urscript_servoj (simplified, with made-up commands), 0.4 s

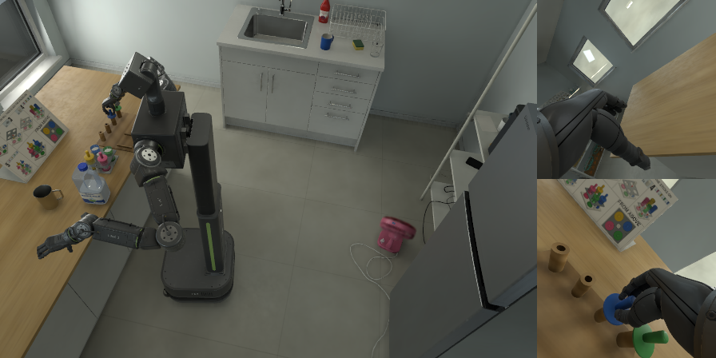R joints 64 68 -106 61 125 -14 -28, 508 -547 94, 0 0 -100, 100 -3 0, 14, tips 13 26 105, 20 53 105, 5 53 105, -9 34 55, -18 33 50. L joints -63 56 59 131 43 -45 38, 384 477 319, 32 8 -94, -91 -24 -34, 81, tips 12 8 104, 18 -87 105, 3 -88 106, -10 -88 102, -24 -87 86. Torso joints 924. Base. Camera -336 1173 1611, -4 -64 -77, -100 0 5
right: servoj([1.1130, 1.1949, -1.8534, 1.0644, 2.1762, -0.2441, -0.4958])
right: rq_move(210)
right: set_thumb([0.013, 0.026, 0.105])
right: set_index([0.020, 0.053, 0.105])
right: set_middle([0.005, 0.053, 0.105])
right: set_ring([-0.009, 0.034, 0.055])
right: set_little([-0.018, 0.033, 0.050])
left: servoj([-1.0967, 0.9788, 1.0359, 2.2935, 0.7486, -0.7804, 0.6683])
left: rq_move(0)
left: set_thumb([0.012, 0.008, 0.104])
left: set_index([0.018, -0.087, 0.105])
left: set_middle([0.003, -0.088, 0.106])
left: set_ring([-0.010, -0.088, 0.102])
left: set_little([-0.024, -0.087, 0.086])
set_torso([0.924])
set_base([0.000, 0.000, 0.0000])

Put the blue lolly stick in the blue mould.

right: rq_move(255)
right: set_thumb([0.013, 0.031, 0.105])
right: set_index([0.020, 0.047, 0.105])
right: set_middle([0.005, 0.046, 0.105])
right: set_little([-0.017, 0.032, 0.050])
left: servoj([-1.0962, 0.9793, 1.0352, 2.2931, 0.7477, -0.7803, 0.6688])
left: set_thumb([0.012, 0.009, 0.104])
left: set_index([0.018, -0.088, 0.105])
